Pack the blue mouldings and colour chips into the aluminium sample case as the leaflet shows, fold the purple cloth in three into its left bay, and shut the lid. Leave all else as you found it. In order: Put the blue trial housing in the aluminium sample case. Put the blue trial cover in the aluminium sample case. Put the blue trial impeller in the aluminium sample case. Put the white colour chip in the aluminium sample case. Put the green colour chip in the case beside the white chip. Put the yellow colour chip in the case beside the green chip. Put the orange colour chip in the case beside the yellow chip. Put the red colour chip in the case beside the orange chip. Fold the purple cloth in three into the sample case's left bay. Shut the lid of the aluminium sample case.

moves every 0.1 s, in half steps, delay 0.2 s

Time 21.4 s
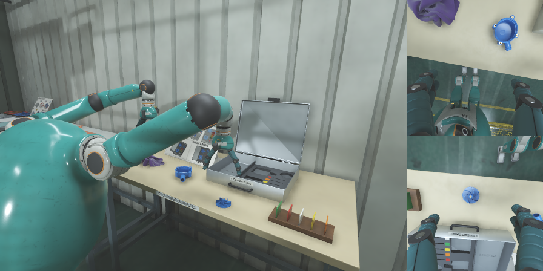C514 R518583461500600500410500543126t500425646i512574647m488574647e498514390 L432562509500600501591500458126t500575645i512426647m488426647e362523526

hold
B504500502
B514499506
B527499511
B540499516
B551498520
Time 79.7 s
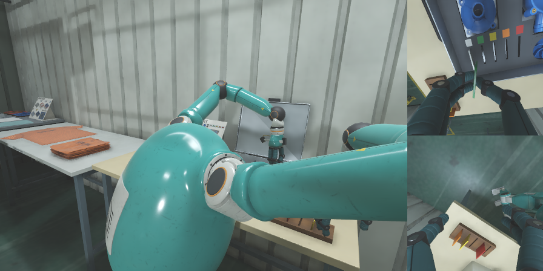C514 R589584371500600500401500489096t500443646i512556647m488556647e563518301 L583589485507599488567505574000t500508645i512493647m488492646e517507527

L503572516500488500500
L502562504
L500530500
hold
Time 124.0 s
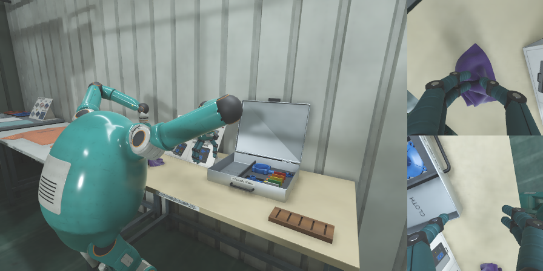C514 R500584498500600500424500435096t500443646i512556647m488556647e517517426 L402597588500600499592500538015t500516645i512484647m488485647e333510587

hold
hold
hold
hold
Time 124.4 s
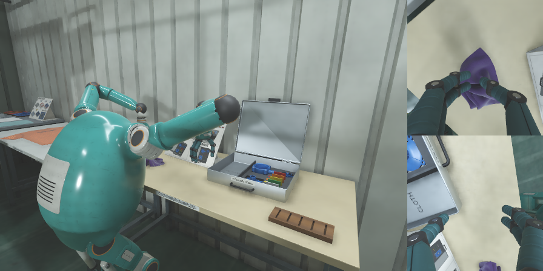C514 R500584499500600500424500435096t500443646i512556647m488556647e517517427 L401597588500600500592500539015t500516645i512484647m488485647e332510587

hold
hold
R502500500500502500500
R506498500502504500500
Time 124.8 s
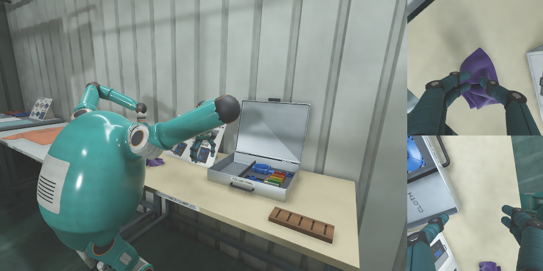C514 R499584499500600500424500435096t500443646i512556647m488556647e517517427 L401597588500600500592500539015t500516645i512484647m488485647e332510587

R508498500504506502500
R510498499504510502500
R514496499506512502500
R516496499506512504500
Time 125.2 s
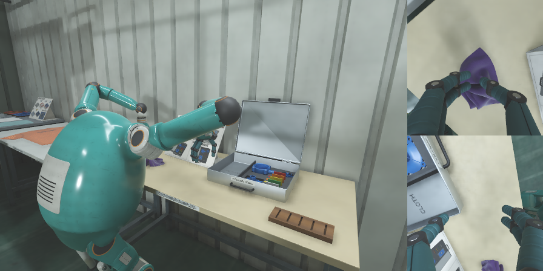C514 R501584499499600502421501439096t500443646i512556647m488556647e517519425 L401597588500600499592500539015t500516645i512484647m488485647e332510587

R516498499508514506500
R516498499508518506500
R516500501508518508500
R514502503511518509500e507536480
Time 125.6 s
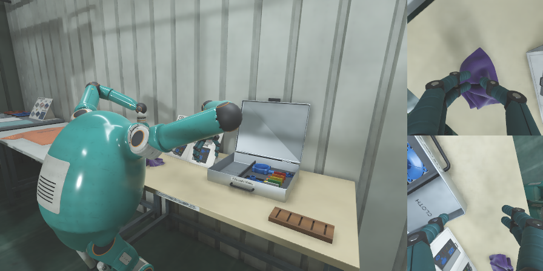C514 R504583499496600508414501448096t500443646i512556647m488556647e518524420 L401597588500600499592500539015t500516645i512484647m488485647e332510587

R512502507511520511500e511546481
R511504511511518513500e511550487
R507508514511518513500e512554491
R503512518511518515500e512558497
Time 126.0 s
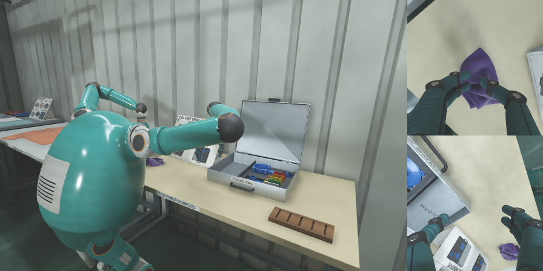C514 R507583501489598517408497461096t500443646i512556647m488556647e519533416 L401597588500600500592500539015t500516645i512484647m488485647e331510587

R498510526511514517500e515558509
R492512533509512520500e517564517 Le500500500
R484512539509510521500e515564525
R477514545507508522500e518570535
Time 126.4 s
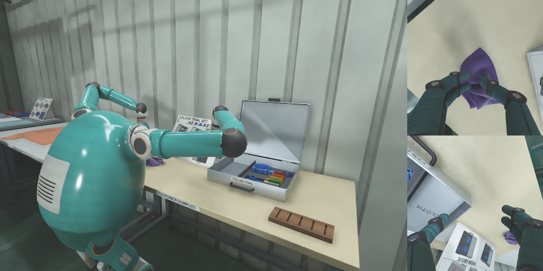C514 R506586506479594527405487471096t500443646i512556647m488556647e523546418 L401597588500600500592500539015t500516645i512484647m488485647e331510587

R467510552507504522500e517564547
R459512556505500522500e515562559
R451502561503498520500e514550569
R440506564501494518500e513548579
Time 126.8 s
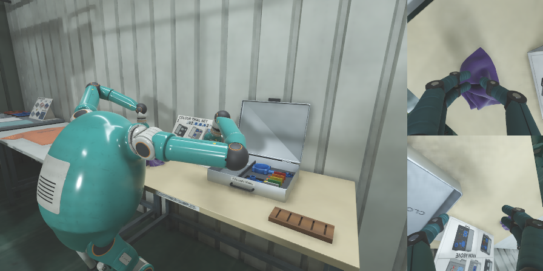C514 R499588518465588532408473473096t500443646i512556647m488556647e526560428 L401597589500600500592500539015t500516645i512484647m488485647e331510587

R432500566501492516500
R426496564499488512500
R419494561497486510500
R413490557494484506500e494504605
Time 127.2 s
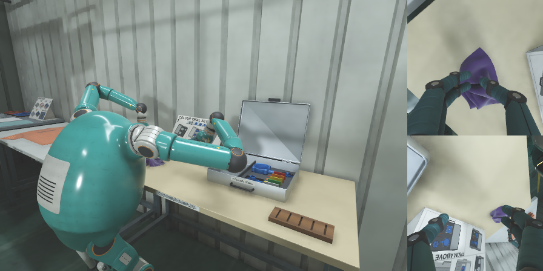C514 R484588532453583529413462468096t500443646i512556647m488556647e528569448 L401597588500600500592500539015t500516645i512484647m488485647e332510587

R409490551494482502500e490490605
R406488544494482498500e484484603
R408490535494482494500e478478603
R410488529493482490500e474468600
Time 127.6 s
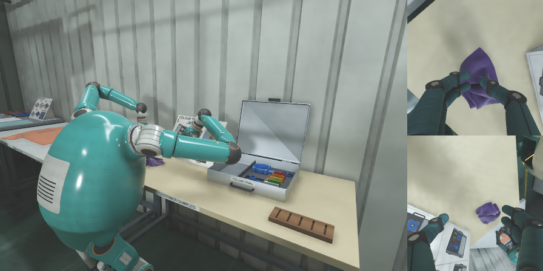C514 R464586543448583517419458459096t500443646i512556647m488556647e526568472 L401598588500600499592500539015t500516645i512484647m488485647e332510587

R413494523493482486500e468462596
R417494517493484482500e463456588
R424498510495486480500e459452581
R430500506497486480500e456450573
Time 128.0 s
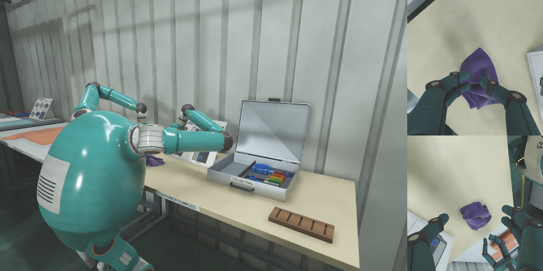C514 R445585548455589506421463451096t500443646i512556647m488556647e519560493 L401597588500600500592500539015t500516645i512484647m488485647e332510587

R438502504497486478500e456450565
R446504501497488476500e453448559
R454506499499492476500e455450549
R462506498501492478500e456454541
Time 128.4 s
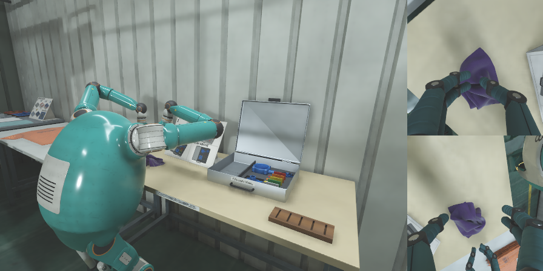C514 R432585549471596499421475444096t500443646i512556647m488556647e509548508 L401597589500600500592500539015t500516645i512484647m488485647e332510587

R470506498501492480500e458456535
R476508497501494480500e462460528
R480506497501496482500e463464524
R484504499503498484500e467468518
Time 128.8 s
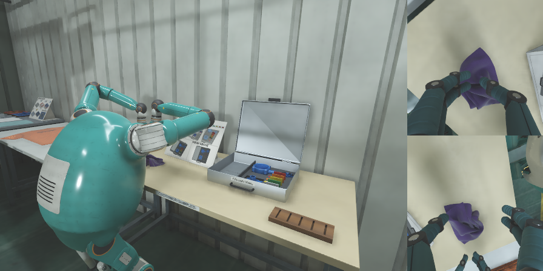C514 R425587548487599498421489439096t500443646i512556647m488556647e499539516 L401598588500600499592500539015t500516645i512484647m488485647e332510587

R488506499501498486500e475474513
R492504498501498488500
R496504498502498492500
R498500500
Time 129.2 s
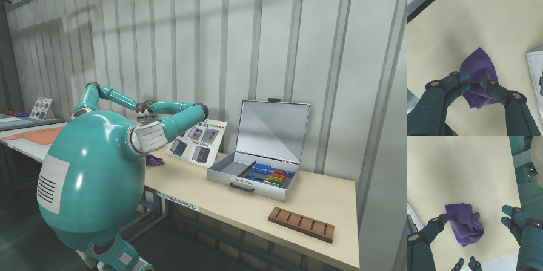C514 R422588548498600499422498438096t500443646i512556647m488556647e493533520 L401598588500600499592500539015t500516645i512484647m488485647e332510587

R498502500500500498500
hold
hold
R500504502t500501500i500499500m500499500 L500502502t500501500i500499500m500499500
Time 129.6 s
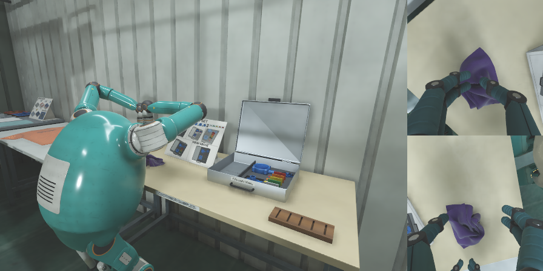C514 R422589548500600500422500437096t500443646i512556647m488556647e491532521 L401597588500600500592500539015t500516645i512484647m488485647e332510587

R497532510498500504500t500509500i500491500m500491500 L499508512t500509500i500492500m500491500
R493562518496500506500t500512500i500488500m500488500 L495516524
R491574523494500506500i500489500m500489500 L496520530i500493500
R489574523494500506500t500506500i500495500m500495500 L496518530500498500500
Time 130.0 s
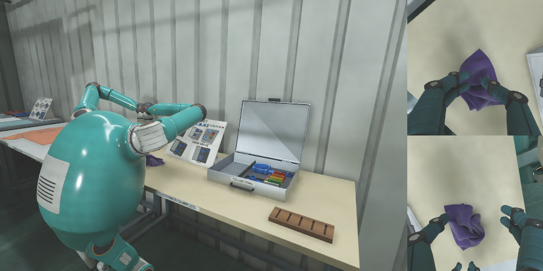C514 R421596550498600498422497438083t500450646i512549647m488550647e491537522 L400599591500600499592500539026t500523645i512479647m488479647e332511587

R491566519496498506500t500495500 L496518530
R495554512t500503500i500493500m500493500 L496516528
R496542506500500502500t500501500i500499500m500498500 L497510516502500500500
R496534504t500504500 L498504506
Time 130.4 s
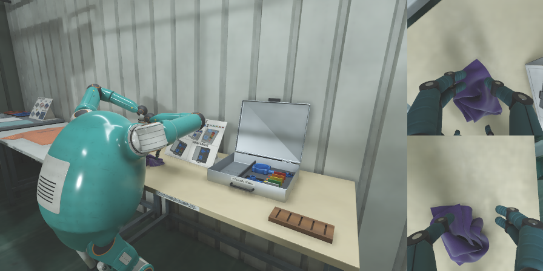C514 R420610554494600495423492437075t500452646i512543647m488544647e489547524 L399603598500600499592500540032t500525645i512476647m488476647e332514589

R496534502t500507500i500496500m500496500
R496530502t500501500i500501500m500501500
R498518500
Rm500503500
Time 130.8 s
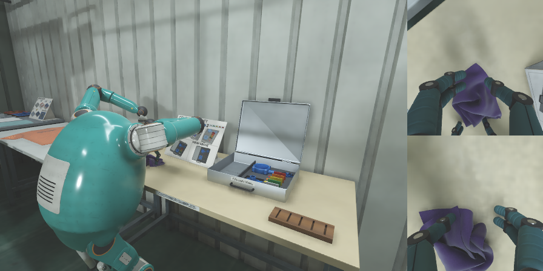C514 R419617555494600495422492437065t500458646i512540647m488540647e488551524 L399604598500600500592500540032t500525645i512476647m488476647e332514589

hold
R500508500498500502500t500498500
Rt500497500
hold
L502498500
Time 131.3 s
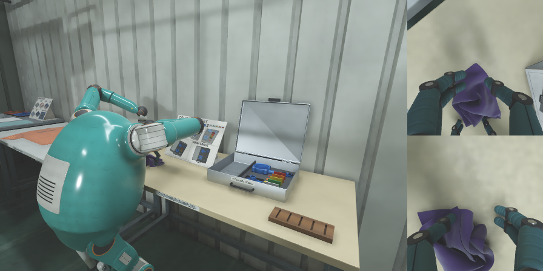C514 R419617555494600496422493437068t500457645i512543647m488543647e488551524 L399604598500600500592500540032t500525645i512476647m488476647e332514589

Rt500497501
hold
Rt500497501
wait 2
R502504500t500496501
R504502498
R510502493
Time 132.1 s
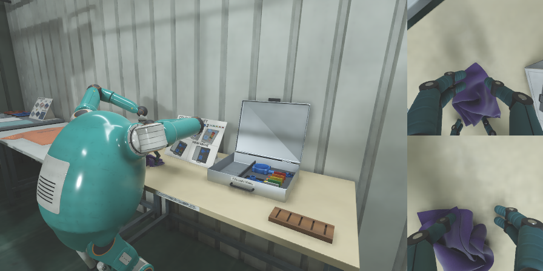C514 R418617555494600496422493437069t500456645i512543647m488543647e488551524 L399604598500600500592500540032t500525645i512476647m488476647e332514589

R513504489
R515504485t500499500
R517506483
R519506483t500501500
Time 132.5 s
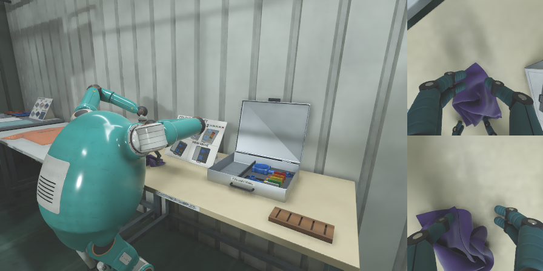C514 R421617553494600496423493437072t500453646i512543647m488543647e491551523 L399603598500600500592500540032t500525645i512476647m488476647e332514589

R521506481
R523506479t500501500
R523506477t500501500e523496483
R523506477t500501500
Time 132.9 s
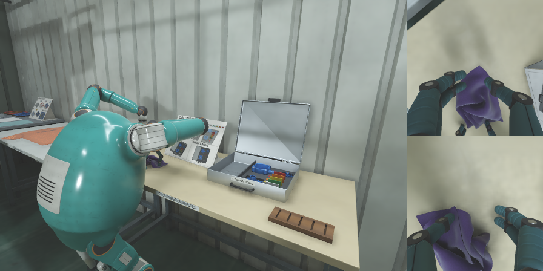C514 R425617549494600496423493437071t500454646i512543647m488543647e495551520 L399604598500600500592500540032t500525645i512476647m488476647e332514589

R521506481t500501500
R513506487
Rt500501501
hold
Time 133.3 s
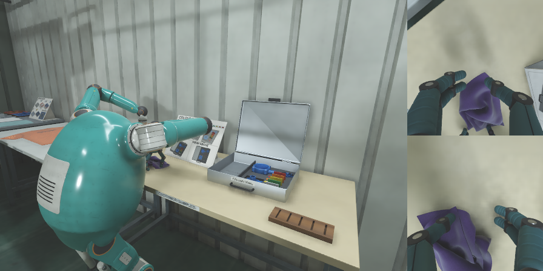C514 R428617546494600496423493437070t500456645i512543647m488543647e499550517 L399604598500600500592500540032t500525645i512476647m488476647e332514589

hold
R502480500t500509500i500492500m500492500
R502456504498496502500t500512500i500488500m500488500
R507452516500480500500t500507499i500493500m500493500
R511464525502466498500t500506499i500495500m500495500 L500500500
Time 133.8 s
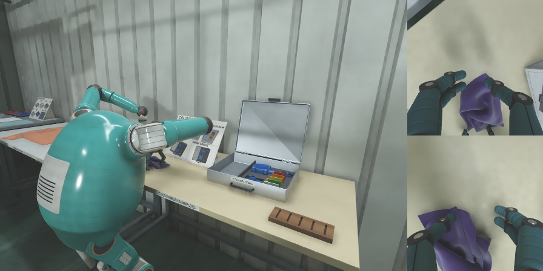C514 R429614546494600496423493437062t500460646i512540647m488540647e499547517 L399604598500600500592500540032t500525645i512476647m488476647e332514589

R516476537504452498500t500503500i500497500m500497500
R521486545504440498500t500507499i500495499m500495499
R521490547506436498500t500514497i500488498m500488498
R521490547506436498500t500503500i500497500m500497500
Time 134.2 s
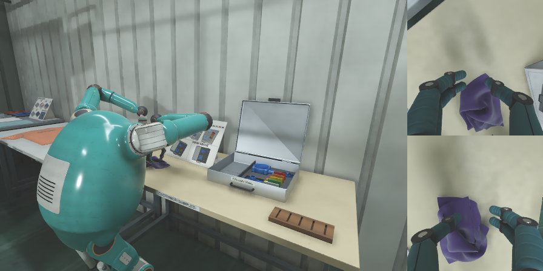C514 R432607553496600496445495417047t500468645i512532647m488532647e498544518 L399603598500600500592500540032t500525645i512476647m488476647e332514589

R523490547506436498500t500496501i500502501m500502501
R521490543506440498500m500505501
R513494525504462500500
R504498508
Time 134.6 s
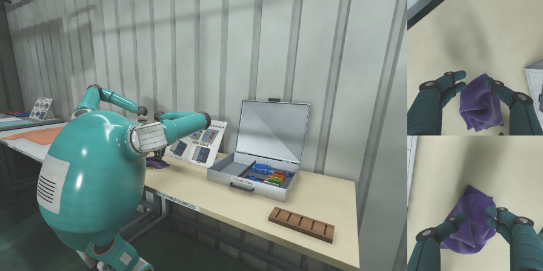C514 R437605563499600499490499401040t500472645i512528647m488529646e496544519 L399603598500600500592500540032t500525645i512476647m488476647e332514589

hold
hold
R498522500t500505500i500495500m500495500 L516520493500504500500
R498544498 L533540486500510500500
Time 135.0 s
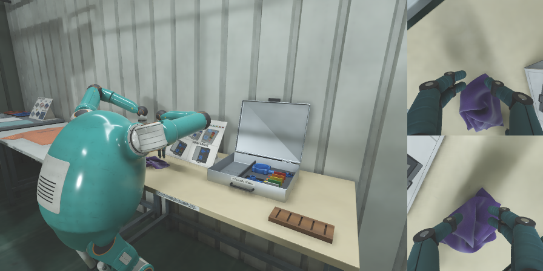C514 R438604565499600500501500400044t500469645i512530647m488530647e496544519 L399603598500600500592500540032t500525645i512476647m488476647e332514589

R500546498t500505500i500495500m500495500 L539548484500512500500
R500536498t500505500i500495500m500495500 L537544484500510500500
R500530500t500502500i500498500m500498500 L527540486500508500500
R498524500t500509497i500492498m500493498 L516536491
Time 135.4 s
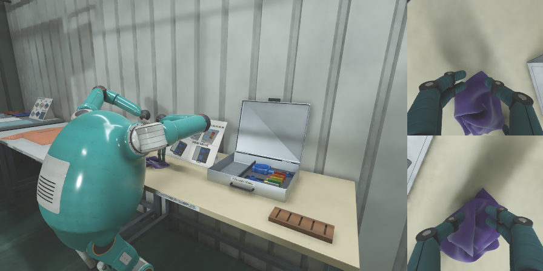C514 R437612565499600500501500400034t500474645i512526647m488526647e496548519 L406612595500600500594500533032t500525645i512476647m488476647e342517592

R500514500t500503499i500497499m500498499 L508532496
Rt500508498i500493498m500494499 L502528500e516506503
Rt500498501i500500501m500501501 L500516500e510504501
R500500500t500501500i500498500m500498500 Le502504502
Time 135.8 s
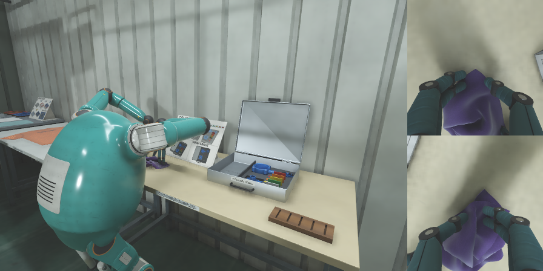C514 R437616565499600500501500400023t500480644i512520646m488521645e496550519 L409619594500600500595500531032t500525645i512476647m488476646e347519593

Rt500502500i500498500m500498500
Rt500502500i500498500m500498500 Lm500499501
Rt500501500i500499500m500499500 Lt500496499i500503499m500501500
Rt500499501 Lt500493498i500505499m500504500
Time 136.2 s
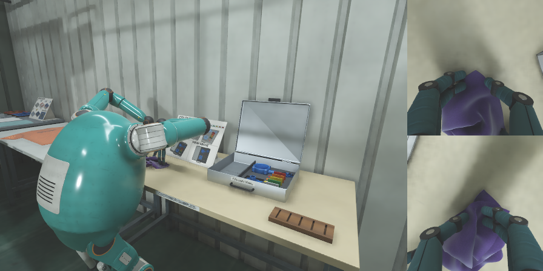C514 R437616564499600500501500400018t500483644i512517646m488518646e496551519 L409619594500600500595500531032t500525645i512476646m488476646e347519593

R502500502 Lt500491498i500507499m500505500
Rt500499501 Li500506499m500505500
hold
Lt500500501i500503500m500501501
L500510502t500502501i500501501
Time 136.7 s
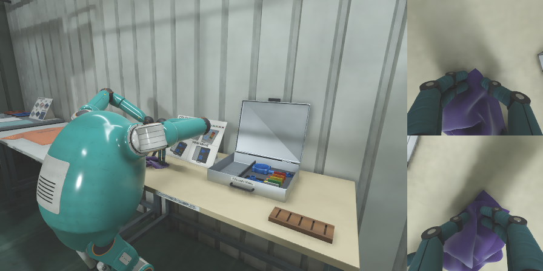C514 R437616564499600500501500400019t500481645i512517646m488518646e496551519 L409619594499600500595501531018t500517643i512481645m488482644e347520593

Rm500501501 Li500500501m500498502
R500500502t500503499i500498500m500498500 L498508502t500500501i500502500m500501501
Rt500506498i500496499m500496499 L500504502t500497500i500504500m500503501
Rt500508497i500494498m500494498 L500502502t500496499
Ri500495499m500495499 Lt500496499i500504500m500503500
Rt500504499m500496499 Lt500496499i500504499m500503500
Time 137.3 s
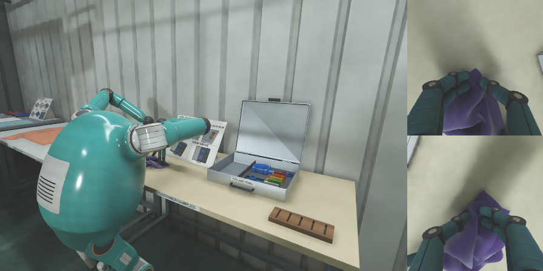C514 R437616565499600500501500400012t500486643i512514645m488515645e496551519 L409619594500600500595500531013t500515644i512484645m488485644e347519593

Ri500498500
Rt500502500i500498500m500498500 Lt500497499i500503499m500502500
Rt500502500i500498500m500498500 Lt500498500i500503500
Rt500502500i500498500m500498500 Lt500498500m500501500
Rt500502500i500497500m500498500
Rt500502500m500498500 Lt500498500i500502500m500502501
Rt500502500m500498500
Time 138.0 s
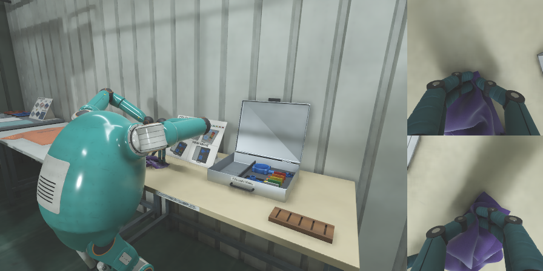C514 R437616565499600500501500400001t500491642i512510645m488510644e496550519 L409619594500600500595500531003t500510643i512490644m488489644e347520593

Rt500502500i500498500m500497500 Lt500498500i500502500m500502501
Rt500503499i500497499 Lt500498500i500502500m500502500
Lt500498500i500502500m500502500
Rt500503499i500497499m500497499 Lt500498500i500502500m500502500
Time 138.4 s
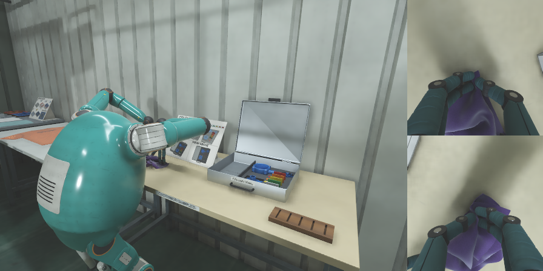C514 R437616565499600500501500400000t500493643i512508645m488508645e496551519 L409619594500600500595500531000t500507643i512492645m488492644e347519593

R500496500 L500498500t500498499i500502499m500502500
R500488500 L500490500t500497499i500503499
R502476500i500497499 L500476500m500502500
R502462500t500503499 L500462500
R500464500 L500464498
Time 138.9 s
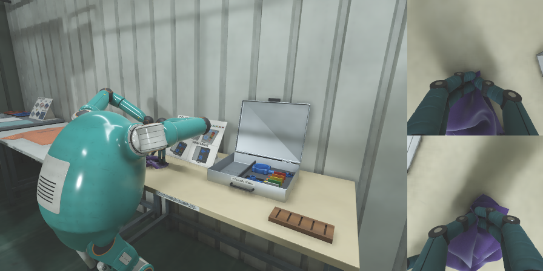C514 R438614565499600500501500400000t500493643i512507645m488508645e497549519 L409618594500600500595500531000t500506643i512493644m488493644e346518593

R498482500
L500498500m500502499
Lt500497499
hold
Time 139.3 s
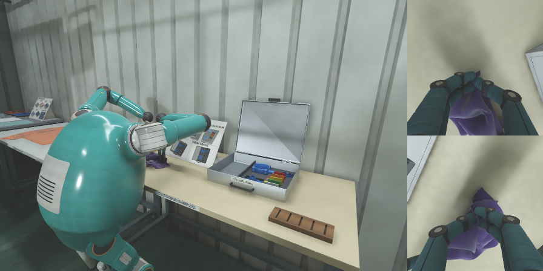C514 R438608565499600500501500400000t500493643i512507645m488508645e497546519 L409612594500600500595500531000t500507643i512493645m488493645e344516592

L500500500500502500500
hold
R500502498
hold
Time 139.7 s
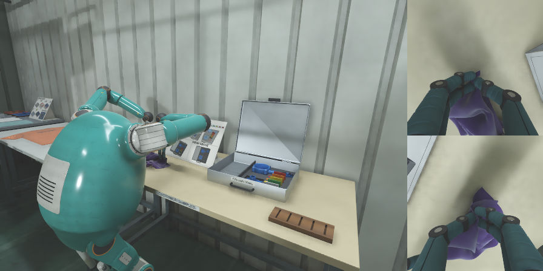C514 R438608565499600500501500400000t500493643i512507645m488508645e497546519 L409612594500600500595500530000t500506643i512493645m488493645e344517592

hold
Li500503499
hold
R500496500 L500496500
R504472496 L504468496
R508446492 L508436492
